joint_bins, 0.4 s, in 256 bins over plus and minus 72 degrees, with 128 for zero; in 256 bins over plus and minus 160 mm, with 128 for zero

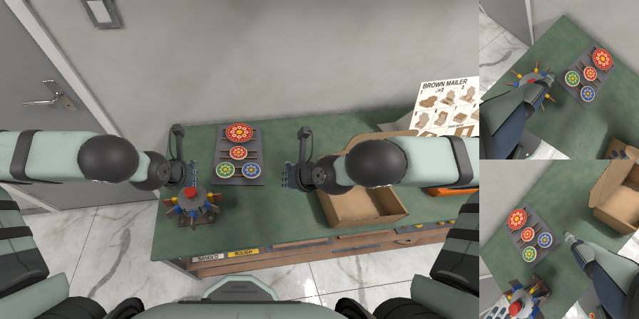R joints 115 47 87 143 70 9 98, 408 -73 1050, 32 83 -46, 35 -55 -75, 25, tips 47 87 62, 22 120 82, 4 129 85, -15 122 82. L joints 117 45 84 142 69 7 99, 411 70 1050, 32 -82 -48, -33 -57 75, 25, tips 47 -87 63, 22 -121 81, 3 -129 85, -15 -122 82. Torso joints 744. Base. Head 0 52. Camera 129 0 1470, 61 0 -79, 0 -100 0

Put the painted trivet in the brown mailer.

121 123 122 104 120 137 105 78 128 128 128 128 128 128 128 128 128 128 128 128 120 124 122 104 119 138 104 80 128 128 128 128 128 128 128 128 128 128 128 128 128 128 128 128 128 128
